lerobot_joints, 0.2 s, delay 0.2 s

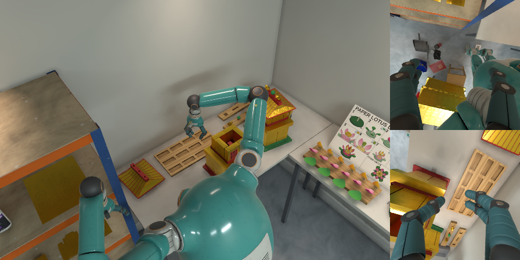R joints 125 85 -104 112 109 -78 28, 440 -288 1021, 3 0 -100, 94 34 3, 37, tips 0 -28 145, 12 27 147, -12 27 146. L joints 75 136 -20 127 -35 104 -56, 199 349 1200, 0 0 -100, 0 -100 0, 126, tips 0 75 145, 12 -74 147, -12 -74 147. Torso joints 456. Base. Camera -486 482 2268, 54 -45 -71, -68 -73 -5
{"right_j1.pos": 124.9, "right_j2.pos": 85.1, "right_j3.pos": -104.2, "right_j4.pos": 112.4, "right_j5.pos": 109.1, "right_j6.pos": -78.4, "right_j7.pos": 27.5, "right_grip.pos": 30, "right_thumb_x.pos": 0.0, "right_thumb_y.pos": -27.7, "right_thumb_z.pos": 145.4, "right_index_x.pos": 11.5, "right_index_y.pos": 26.8, "right_index_z.pos": 146.6, "right_middle_x.pos": -11.5, "right_middle_y.pos": 26.8, "right_middle_z.pos": 146.3, "left_j1.pos": 74.9, "left_j2.pos": 136.4, "left_j3.pos": -20.3, "left_j4.pos": 126.8, "left_j5.pos": -35.0, "left_j6.pos": 104.4, "left_j7.pos": -55.9, "left_grip.pos": 100, "left_thumb_x.pos": 0.0, "left_thumb_y.pos": 75.1, "left_thumb_z.pos": 145.5, "left_index_x.pos": 11.5, "left_index_y.pos": -74.0, "left_index_z.pos": 146.6, "left_middle_x.pos": -11.5, "left_middle_y.pos": -74.0, "left_middle_z.pos": 146.6, "t1.pos": 456.3, "forward.pos": 0.0, "left.pos": 0.0, "turn_left.pos": 0.0}

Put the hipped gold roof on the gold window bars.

{"right_j1.pos": 120.6, "right_j2.pos": 70.3, "right_j3.pos": -104.2, "right_j4.pos": 104.2, "right_j5.pos": 108.5, "right_j6.pos": -72.4, "right_j7.pos": 16.1, "right_grip.pos": 30, "right_thumb_x.pos": 0.0, "right_thumb_y.pos": -27.8, "right_thumb_z.pos": 145.4, "right_index_x.pos": 11.5, "right_index_y.pos": 26.9, "right_index_z.pos": 146.6, "right_middle_x.pos": -11.5, "right_middle_y.pos": 26.9, "right_middle_z.pos": 146.3, "left_j1.pos": 74.9, "left_j2.pos": 136.4, "left_j3.pos": -20.4, "left_j4.pos": 126.8, "left_j5.pos": -35.0, "left_j6.pos": 104.4, "left_j7.pos": -55.9, "left_grip.pos": 100, "left_thumb_x.pos": 0.0, "left_thumb_y.pos": 75.1, "left_thumb_z.pos": 145.5, "left_index_x.pos": 11.5, "left_index_y.pos": -74.0, "left_index_z.pos": 146.6, "left_middle_x.pos": -11.5, "left_middle_y.pos": -74.0, "left_middle_z.pos": 146.6, "t1.pos": 456.2, "forward.pos": 0.0, "left.pos": 0.2, "turn_left.pos": 0.0}
